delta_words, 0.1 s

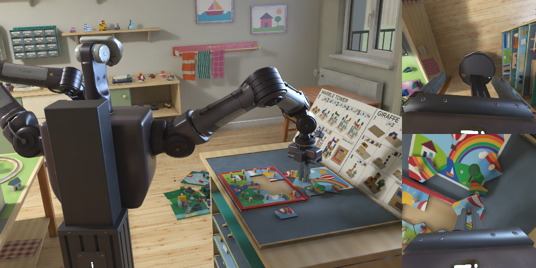R 346 592 1219, 1 100 0, 70 -1 -72, 11. L -437 463 1289, 0 100 0, 100 0 -5, 110. Base. Camera 667, -1 32 95, 100 4 0

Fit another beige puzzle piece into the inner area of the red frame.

R left 45 down 1 away 37 cw 16 close 11 L right 0
